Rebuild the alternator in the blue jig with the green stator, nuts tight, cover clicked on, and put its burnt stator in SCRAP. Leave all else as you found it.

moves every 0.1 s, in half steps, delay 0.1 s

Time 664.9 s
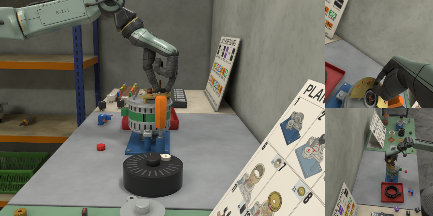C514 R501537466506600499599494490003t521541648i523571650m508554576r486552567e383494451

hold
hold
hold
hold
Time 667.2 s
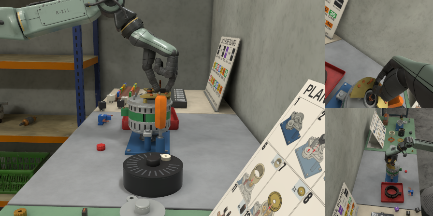C514 R501537466506600499599494490002t521541648i523571650m508554576r486552567e383494451

hold
hold
hold
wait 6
Rt503512496i501489496
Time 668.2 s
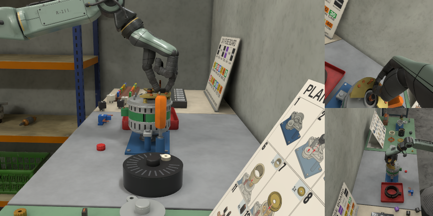C514 R501537466506600499599494490002t521541648i523571650m508554576r486552567e383494451

Rt500499500i500499500
Ri500501500
hold
R500502500t500501500i500501500
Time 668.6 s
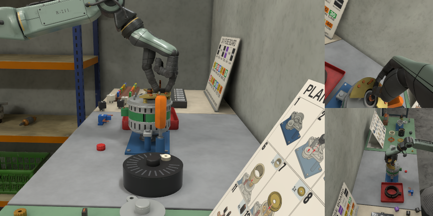C514 R501537466506600499599494490006t521538648i523572650m508554576r486552567e383494451

Rt501500500i500501500
Rt500496500i499505500m500500501r500500501
Rt499494500i498507500m500499506r500498505
Rt499494500i498508500m500500507r500499506
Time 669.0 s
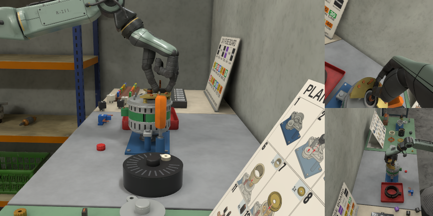C514 R501537466506600499599494490008t521537648i522575650m508554577r486552568e383494451

Rt498493501i498504500m500501506r500499506
Rt498493501i499500500m500501504r500499506
Rt498493501i500498500r500498505
Rt498492501m500500503r500498504
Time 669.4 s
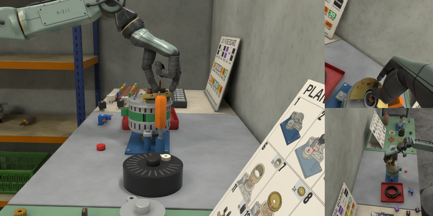C514 R501537466506600499599494490013t520536648i520581650m508554585r487550576e383494451

hold
Rt498491502m500500502
R496496499m500499502
R496488499t498490502
R494482501500498500500t498491502
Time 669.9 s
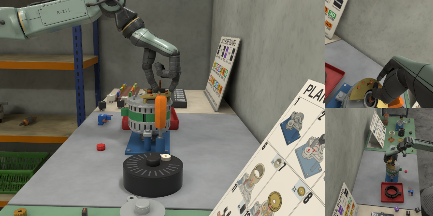C514 R501537466506600499599494490013t520534648i521580650m508553588r487548579e383494451

R491478504500494500500t498492501m500499501
R485472513500486500500t499492501i500502500
R475462522500476502500t500497500
R468458530500468502500t501504499i499502500
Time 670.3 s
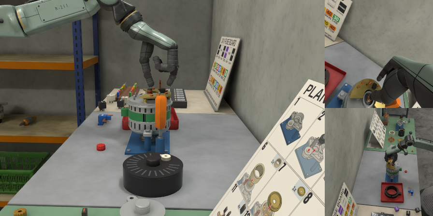C514 R499532468506600499600494495022t518525650i521580650m508552589r487548579e383494451

R465462536500464502500t501506499
R460472539500464502500t501505499
R455488542500464502500
R453508544500464502500
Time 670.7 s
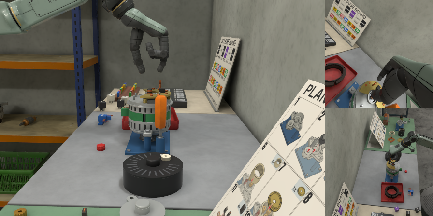C514 R492524475505600500598495521018t519530649i520582650m508552589r487548579e380495451

R456522540500464502500
R458532539500464502500
R462540538500464502500
R462544538502464502500
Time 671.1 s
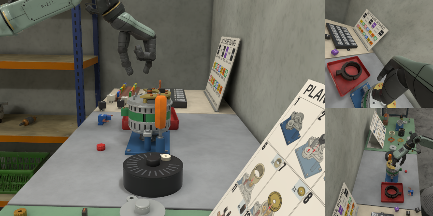C514 R482528484504600500588496547017t519531649i520582650m508552589r487548579e374497450

R463542536502464502500
R463540536500464502500
R461542535500464502500
R461542535500464502500
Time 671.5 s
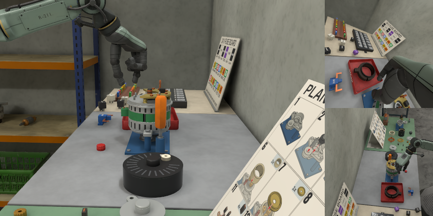C514 R473537492503600500572498569017t519531649i520582650m508552589r487548579e371497450

R463540534500464502500
R463540534500464502500
R463540536502464502500
R463542536502464502500
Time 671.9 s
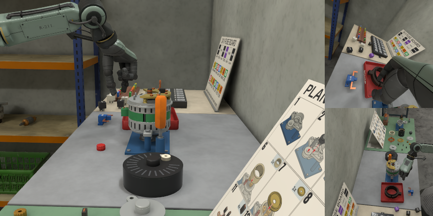C514 R465546500502600500550499587017t519531649i520582650m508552589r487548579e370497450

R463542536500464502500
R463540536500466500500
R463538536500468500500
R470532529500474502500
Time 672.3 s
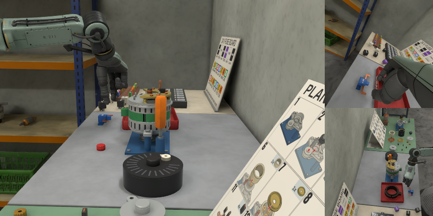C514 R456556508501600500525500597017t519531649i520582650m508552589r487548579e371497452

R480522521500482502500
R490512510500490500500
R495506503502496500500
R498500500
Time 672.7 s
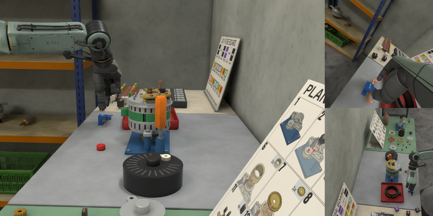C514 R451561513500600500510500600017t519531649i520582650m508552589r487548579e373497453

hold
hold
hold
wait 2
R496510501
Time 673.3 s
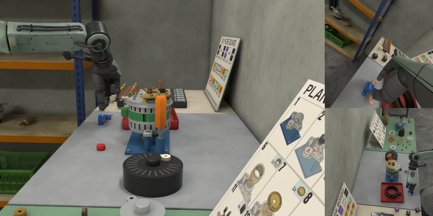C514 R451561513500600500510499600017t519531649i520582650m508552589r487548579e373497453

R490522500
R488528500
R490528500
R494524501
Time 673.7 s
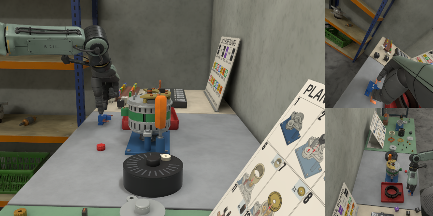C514 R449565513500600500510500600017t519531649i520582650m508552589r487548579e372497453

R498522500
R500518500
R500514500
R500508500
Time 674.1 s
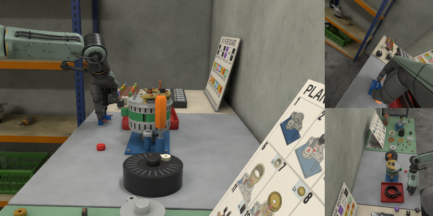C514 R449570513500600500510500600017t519531649i520582650m508552589r487548579e372497453

hold
hold
Rt500501500i500498500
Rt500504500i500495500
hold
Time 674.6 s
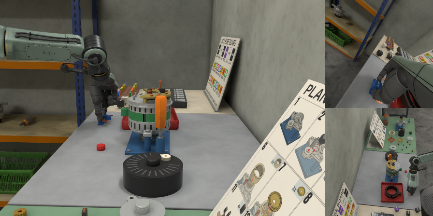C514 R449571513500600501510499600016t519531649i520581650m508552589r487548579e372497453

Rt500504500i501494500
Rt500504500i501495500
Rt500504500
Rt500504499i500495499
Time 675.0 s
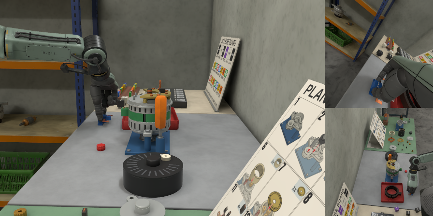C514 R449571513500600501510499600009t519535649i521575651m508552589r487548579e372497453

Rt501513496i502486495m500500497r500501498
Rt503521493i504478492m500499496r500500496
Rt502522493i504478492m500500496
Rt503523492i504477491m500500496r500500497
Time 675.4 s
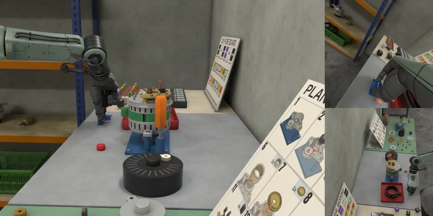C514 R449571513500600500510500600006t520537648i522573650m508552586r487549576e372497453

Rm500500496r500500497
Rm500500496r500500497
R500498500m500500496r500501497
R502490498m500500496r500501497
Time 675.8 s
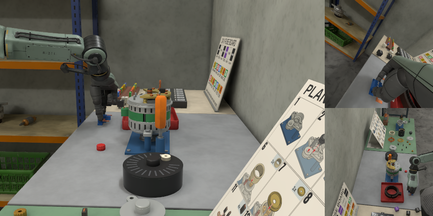C514 R449571513500600501510499600006t520537648i523573650m508552581r487549573e372497453

R505478493
R517460477m500501498r500501497
R528448461
R538438450
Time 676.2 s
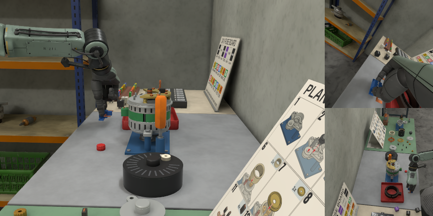C514 R451565510500600501510499600006t520537648i523573650m508553577r487550569e372497452

R541432445m500501499r500502499
R542428441
R542428441498500502500
R544428443
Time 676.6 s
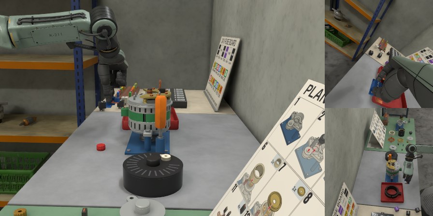C514 R460550497501600501510499600007t520537648i523573650m508554576r487552568e376496451

R544430443
R542430443
R544434441
R547456438
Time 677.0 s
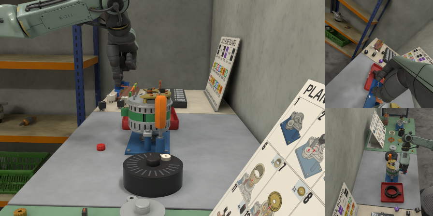C514 R469534485500600501510499600007t520538648i523573650m508554576r487552568e386494449

R547480434t504523493
R544500439
R538510448
R525512464
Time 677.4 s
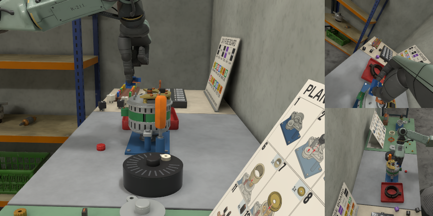C514 R479531471500600501510499600007t520537648i523573650m508554576r487552568e396490445

R514508480t504522492i502478491
R505504493
Rt504521493i503479492
R500498500t503522493i504478492
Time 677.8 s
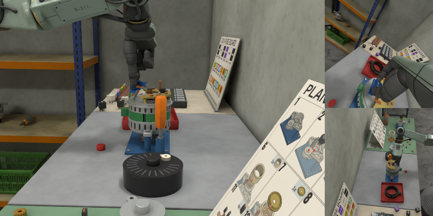C514 R482533467500600500510500600007t521537648i521573650m508554576r487552568e400488443

hold
Rt502523492i503477491
hold
hold
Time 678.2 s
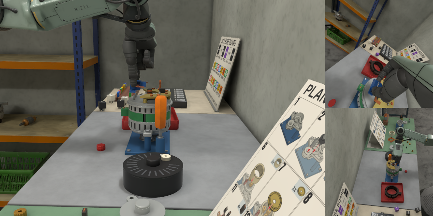C514 R482532467500600500510500600007t522537648i521573650m508554576r487552568e400488443

R502504502498496498500
R504508503498492498500
R504508503498492498500
R502508500498494500500
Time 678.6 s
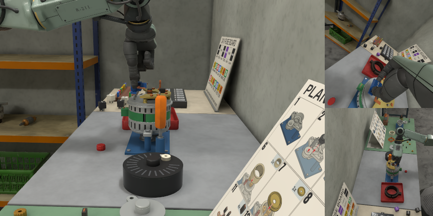C514 R482534467501600499506501600007t521537648i521573650m508554576r487552568e400488443

R500508500
R500506500
R500506500
R500506500
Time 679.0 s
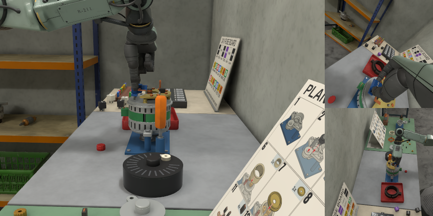C514 R483535467501600498504501600007t521537648i521573650m508554576r487552568e401488443

Rt501523492i504477491
hold
hold
hold
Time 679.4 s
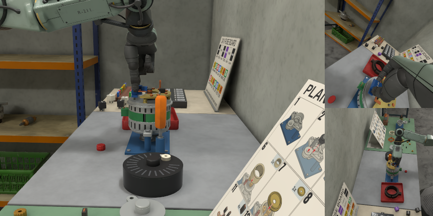C514 R483536467501600498504501600007t521537648i521573650m508554576r487552568e401488443

hold
R500504500
R500510500
R500510500
R500508500
